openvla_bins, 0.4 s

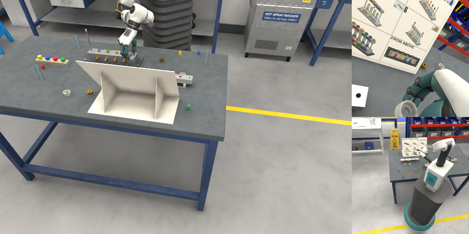R -248 -335 1297, -3 70 72, -58 57 -58, 27, tips 16 26 124, 24 68 125, 6 68 125, -10 43 56, -22 41 51. Base. Camera 1663, 1 -70 -71

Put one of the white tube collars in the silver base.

81 107 169 127 134 133 33 128 128 128 128 128 128 128 128 128 128 128 128 128 128 128 128 128 128
